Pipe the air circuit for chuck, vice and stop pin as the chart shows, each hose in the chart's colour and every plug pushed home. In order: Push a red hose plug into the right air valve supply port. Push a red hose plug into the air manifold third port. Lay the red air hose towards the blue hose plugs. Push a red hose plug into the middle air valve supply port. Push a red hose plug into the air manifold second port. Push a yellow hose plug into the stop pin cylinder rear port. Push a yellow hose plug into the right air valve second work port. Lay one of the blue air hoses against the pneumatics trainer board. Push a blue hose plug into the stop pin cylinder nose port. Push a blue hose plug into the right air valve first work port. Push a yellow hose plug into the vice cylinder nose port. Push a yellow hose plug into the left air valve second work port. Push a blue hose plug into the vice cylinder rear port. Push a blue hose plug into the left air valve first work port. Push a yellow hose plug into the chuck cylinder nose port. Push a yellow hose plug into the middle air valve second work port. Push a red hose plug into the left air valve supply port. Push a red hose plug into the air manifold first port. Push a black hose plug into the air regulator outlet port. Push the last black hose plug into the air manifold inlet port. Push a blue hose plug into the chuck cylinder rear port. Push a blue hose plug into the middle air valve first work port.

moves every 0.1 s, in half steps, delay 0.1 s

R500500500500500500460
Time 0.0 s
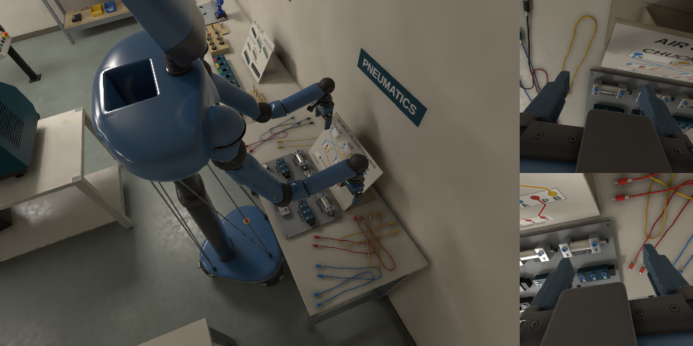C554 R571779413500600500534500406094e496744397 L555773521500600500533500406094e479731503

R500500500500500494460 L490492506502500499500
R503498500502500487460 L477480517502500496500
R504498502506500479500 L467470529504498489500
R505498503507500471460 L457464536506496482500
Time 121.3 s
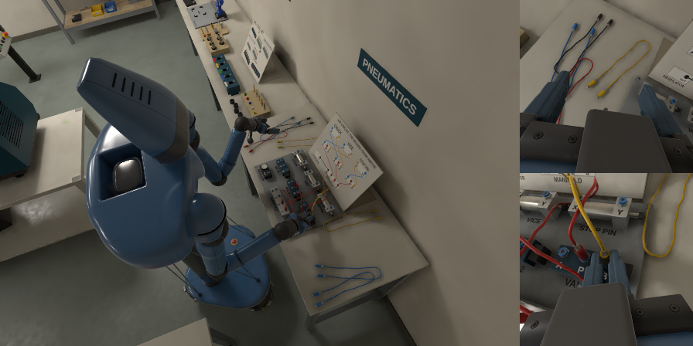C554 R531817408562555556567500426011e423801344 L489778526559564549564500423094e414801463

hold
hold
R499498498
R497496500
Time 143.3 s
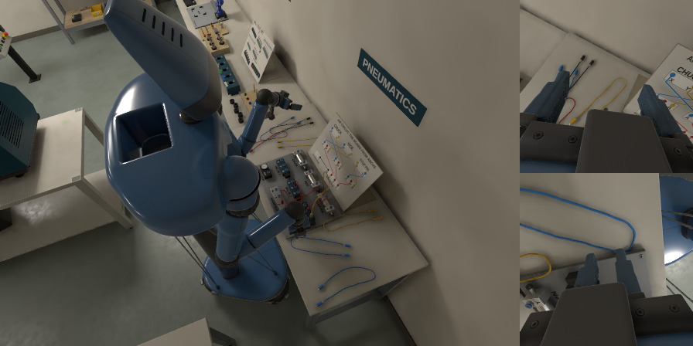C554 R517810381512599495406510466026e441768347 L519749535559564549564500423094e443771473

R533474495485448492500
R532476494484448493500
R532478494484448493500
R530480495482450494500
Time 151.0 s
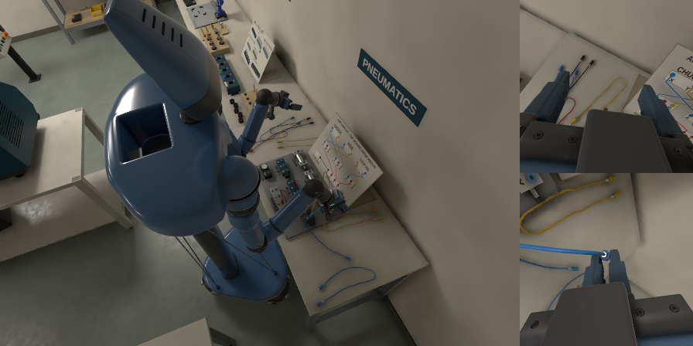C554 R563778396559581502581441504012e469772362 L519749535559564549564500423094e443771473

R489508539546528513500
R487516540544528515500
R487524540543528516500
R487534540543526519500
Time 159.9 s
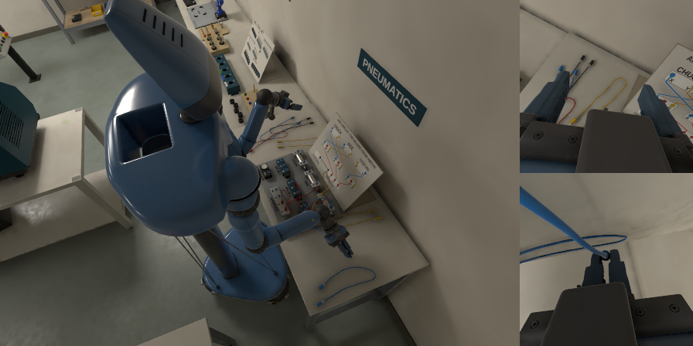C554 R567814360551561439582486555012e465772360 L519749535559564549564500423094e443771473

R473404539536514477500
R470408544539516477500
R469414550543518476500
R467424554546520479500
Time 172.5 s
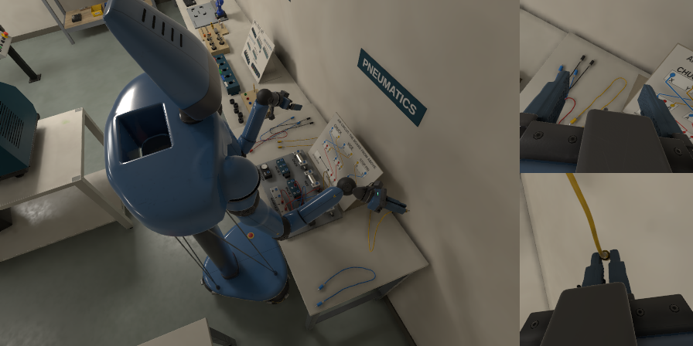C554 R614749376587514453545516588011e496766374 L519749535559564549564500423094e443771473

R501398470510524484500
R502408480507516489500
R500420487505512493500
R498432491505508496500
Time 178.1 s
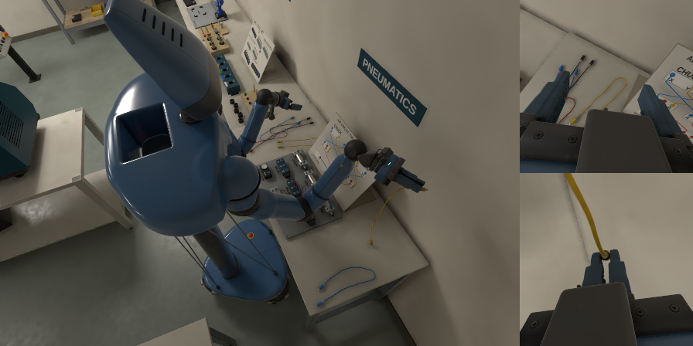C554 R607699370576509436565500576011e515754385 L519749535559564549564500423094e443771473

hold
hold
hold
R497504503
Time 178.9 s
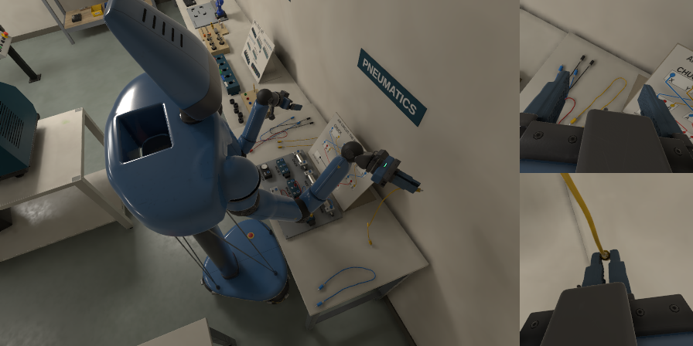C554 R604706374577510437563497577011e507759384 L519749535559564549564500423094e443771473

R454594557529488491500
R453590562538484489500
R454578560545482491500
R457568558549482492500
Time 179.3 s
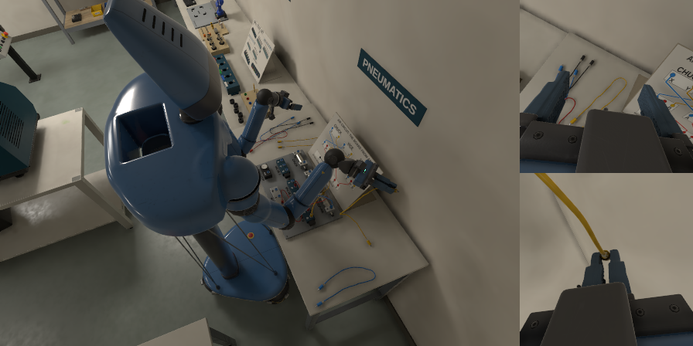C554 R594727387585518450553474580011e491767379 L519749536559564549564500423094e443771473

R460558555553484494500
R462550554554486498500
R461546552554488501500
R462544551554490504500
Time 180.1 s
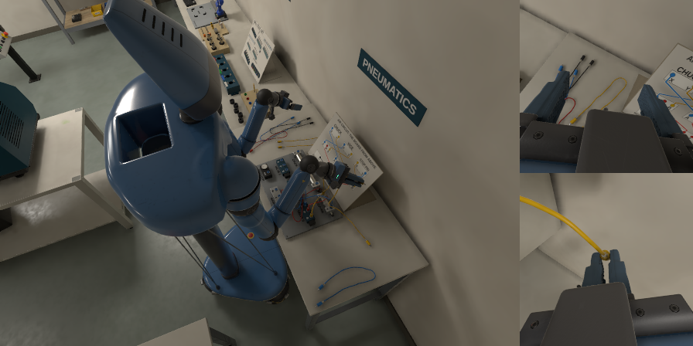C554 R575749411589545490545421541011e477771371 L519749535559564549564500423094e443771473

R462546554553502518500
R459546554552504521500
R459544554549506524500
R461544552548508525500
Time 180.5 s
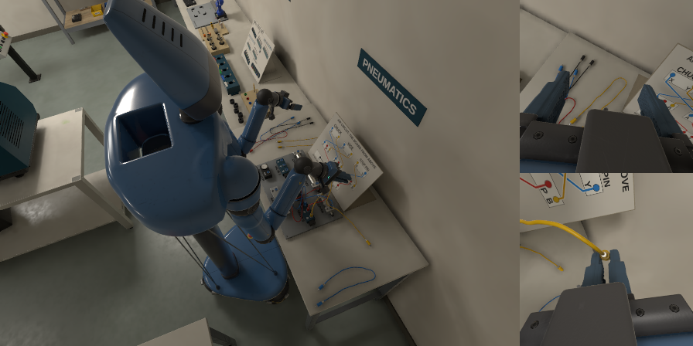C554 R566760423581558509558419506011e474771369 L519749535559564549564500423094e443771473

R461546552546510529500
R461544552544512530500
R463544553543516532500
R463544553540516534500
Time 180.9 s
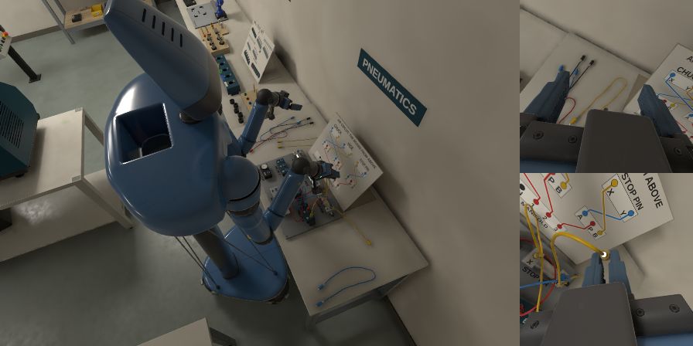C554 R557770435568569524573437474011e473772369 L519749535559564549564500423094e443771473

R462546551538518536500
R462550551537520537500
R462562548534520539500
R465572546530520541500
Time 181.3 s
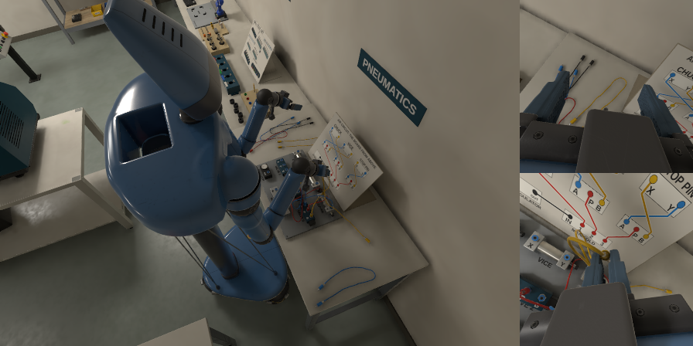C554 R549781446552577536581470449011e473772369 L519749535559564549564500423094e443771473

R470590539524518534500
R478602530518516527500
R487584516510510515500
R494554505504502505500
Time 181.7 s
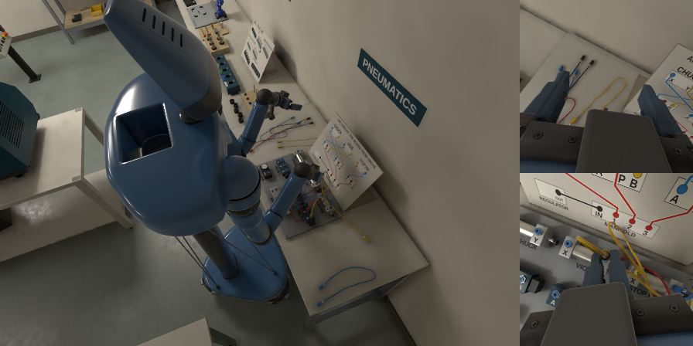C554 R543801454538582543576499436011e472772368 L519749535559564549564500423094e443771473

R497528500501500502500
hold
hold
hold
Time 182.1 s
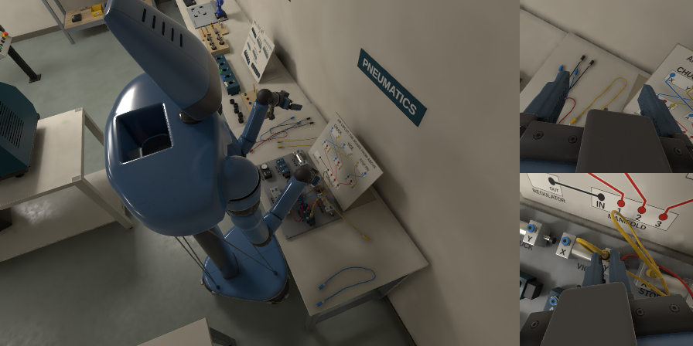C554 R542807454537582544576500435011e472772367 L519749535559564549564500423094e443771473

R502514499
R502528499
R502526499
R500520500
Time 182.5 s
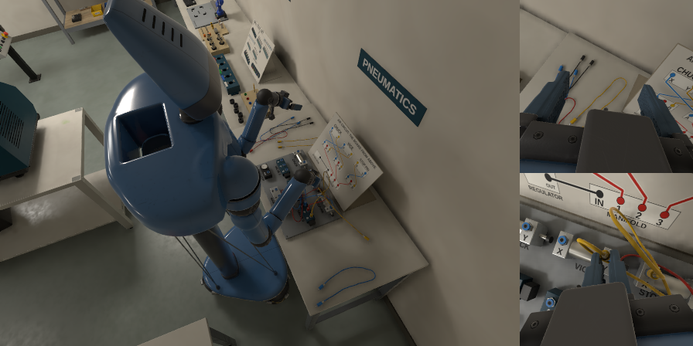C554 R543811454537582544576500435011e471772367 L519749535559564549564500423094e443771473

R500516500
R500516500
R500518500
R502522499
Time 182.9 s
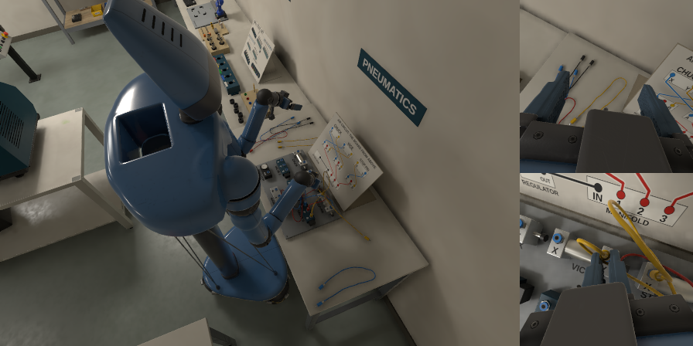C554 R543814454537582544576500435011e471772366 L519748535559564549564500423094e443771473

R502526499
R502528499
R502528499
hold
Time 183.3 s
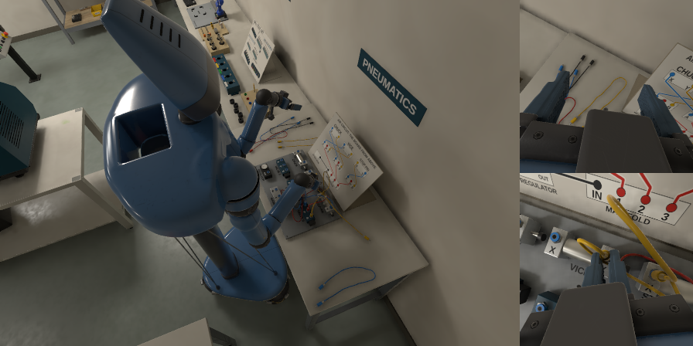C554 R543815454538581545576500435011e470772366 L518748535559564549564500423094e443771473

hold
R502510499495500504515
R502502499
hold
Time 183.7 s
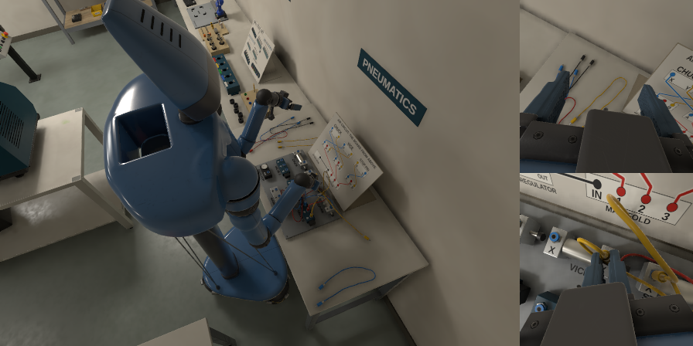C554 R543815454537581544576500435011e471772366 L519749536559564549564500423094e443771473

R500500500
R500498500
hold
hold
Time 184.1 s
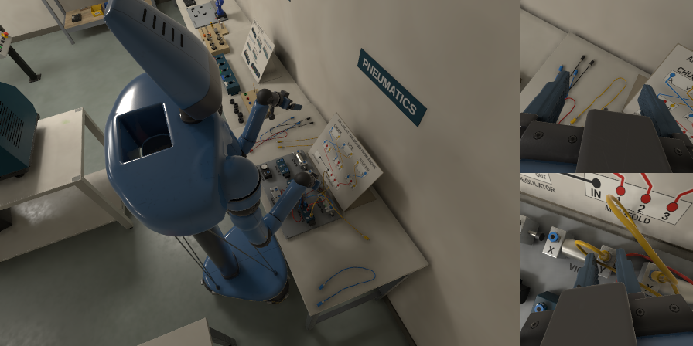C554 R543816454537582544576500435026e471772366 L519748535559564549564500423094e443771473

hold
hold
R495480494
R488458486
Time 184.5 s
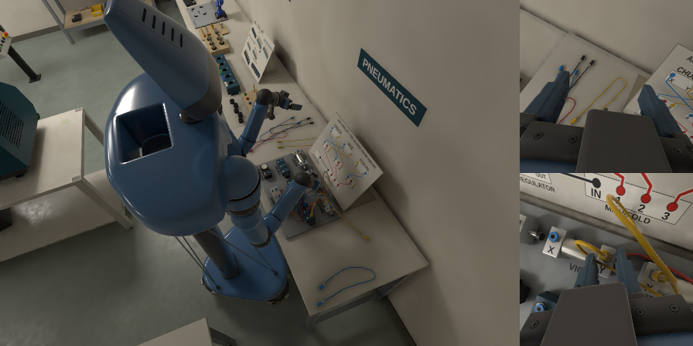C554 R542814454537582544576500435026e471772366 L519749536559564549564500423094e443771473

R483438480
R482422479
R486414483
R490416488
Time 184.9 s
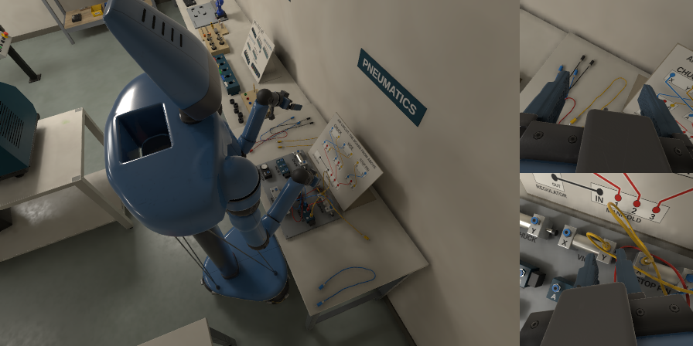C554 R539797449537582544576500435026e469772364 L519748535559564549564500423094e443771473

R493434492
R496458495
R497480497
hold
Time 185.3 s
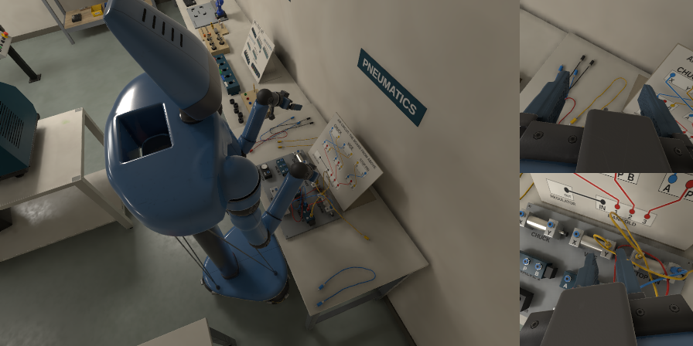C554 R538787448537582544576500435026e470772366 L519749536559564549564500423094e443771473

hold
B500500501
B499502507
B497505520
B495509534
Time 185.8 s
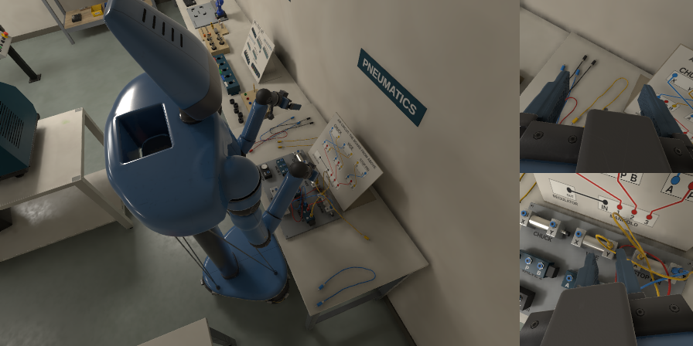C554 R536787451535582545578501438026e471772368 L515748538558564551566500425094e440771474

R495498504 B493512546
B491515556
B490517564
B489518570
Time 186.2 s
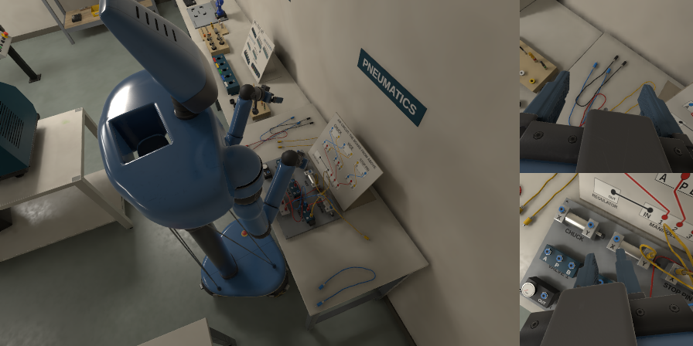C554 R520787474527582550588500452026e470772380 L485749556548564559578500437094e423771479

B488518571
B488517570
B490516565
B491515558
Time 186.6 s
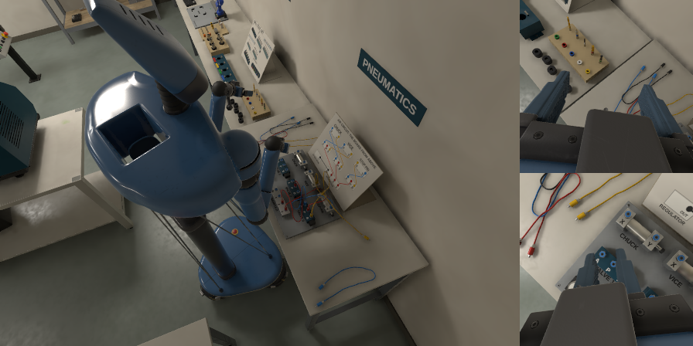C554 R496787497516582555596500471026e467772394 L443749569535564568589500455094e399771481

B492513548
B494509537
B497506524
hold
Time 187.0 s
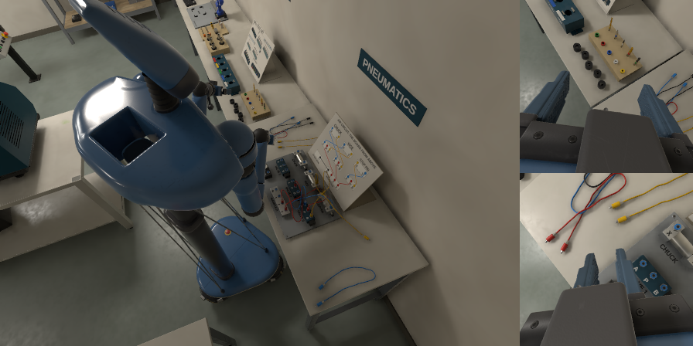C554 R480787507510582556599500483026e464772402 L419749573527564572594500466094e386771481

R504500499
hold
hold
hold
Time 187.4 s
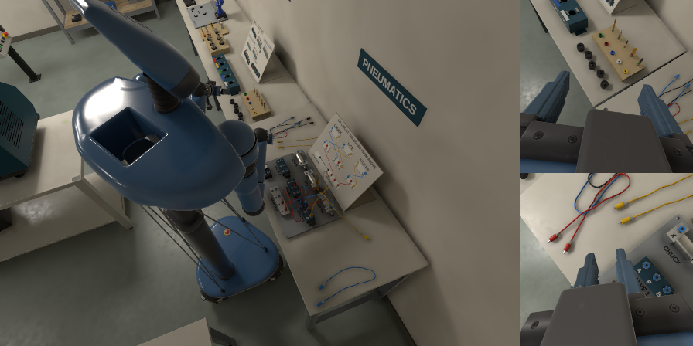C554 R481787507510582556599500483026e464772402 L420749573526564572594500466094e386771481

hold
hold
hold
hold
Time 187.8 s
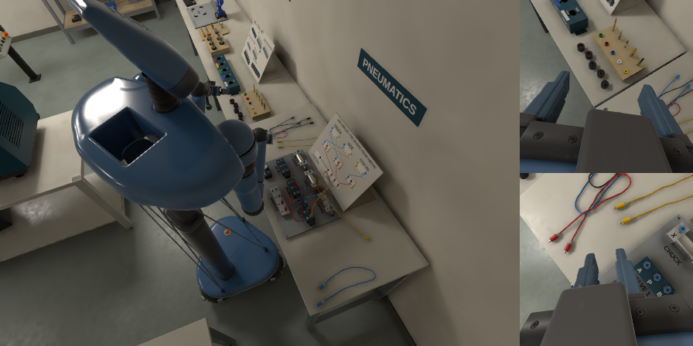C554 R480787507510582556599500483026e464772402 L419749573526564572594500466094e386771481

R520500477500500497500
R542500454498500494500
R562498431494500487500
R575498415490500477500
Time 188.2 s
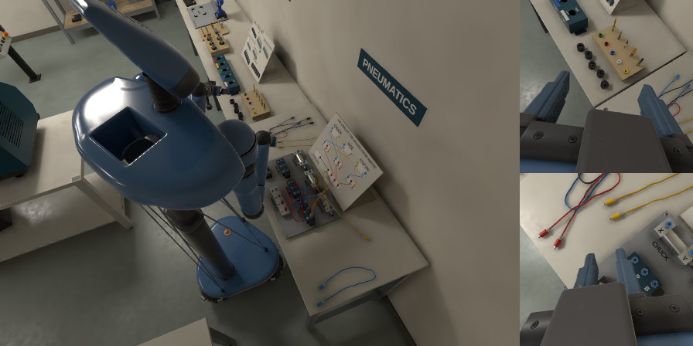C554 R489787498514583555598494483026e463772396 L420749573526564572594500466094e386771481

R581498407485498471500
R585498403479498466500
R587498405473498462500
R585498403469498464500
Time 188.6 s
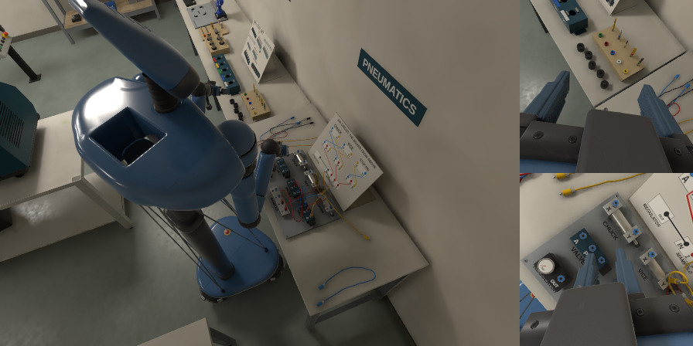C554 R508787477534584543594468488026e459772386 L420749573526564572594500466094e386771481

R585498403464496465500
R585498403461494467500
R587498402457494471500
R587498402455494475500
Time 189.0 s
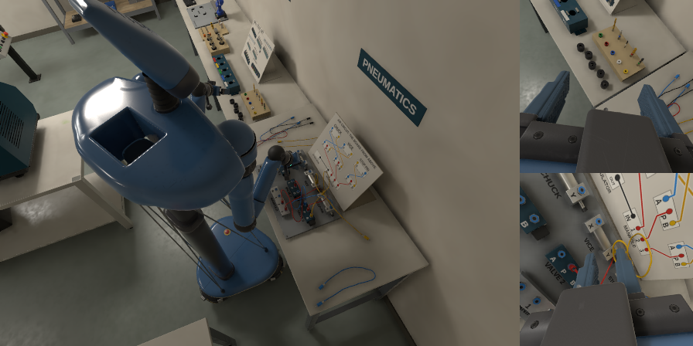C554 R527786456553582522584445505026e455771383 L420749573526564572594500466094e386771481

R585500403455494481500
R584502404453494485500
R584502404451494489500
R584502404449494493500
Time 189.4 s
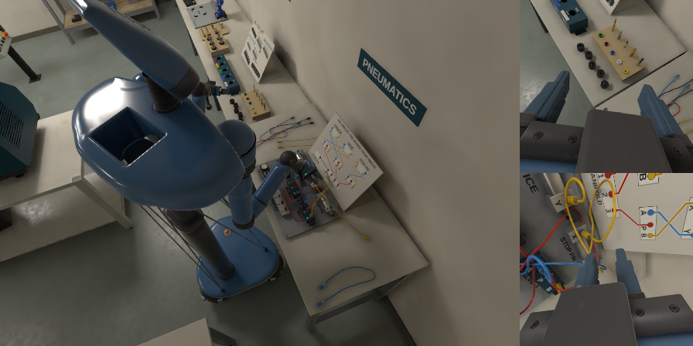C554 R546787435561579497576442529026e455772388 L420749573526564572594500466094e386771481

R584502404449492496500
R584504407449492502500
R584508407448492507500
R582512408450492509500
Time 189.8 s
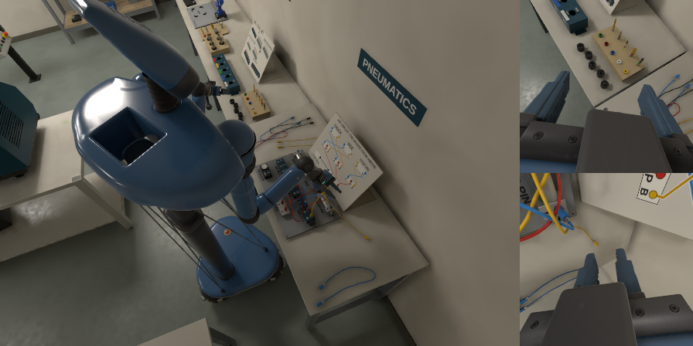C554 R565788414562573471574459554026e462772395 L420749573526564572594500466094e386771481

R581524410452492512500
R575538415455492515500
R567558424462492517500
R557578438471494515500
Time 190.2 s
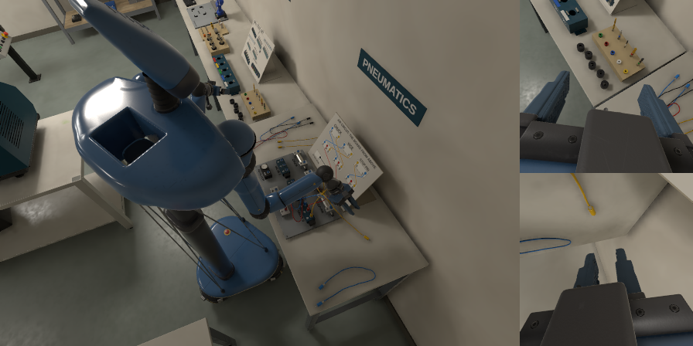C554 R581797395556567452573488567026e474772399 L420749573526564572594500466094e386771481

R542594454479496510500
R529602470487496506500
R517584483493498504500
R509554492
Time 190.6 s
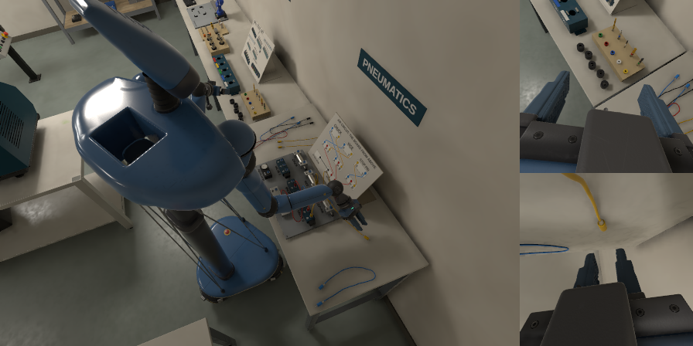C554 R588817387553564445572500569026e480771400 L420749573526564572594500466094e386771481

R504528499
hold
hold
hold
R513514484500496500496
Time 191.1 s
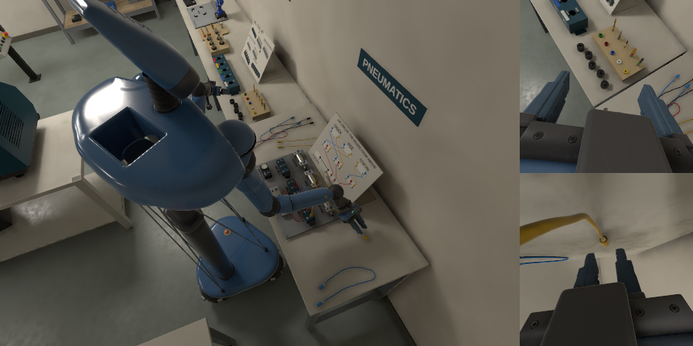C554 R589821387553564445572500570026e481770400 L420749573526564572594500466094e386771481

R522528470500494500500
R523530472500496500500
R518524482
R512518490
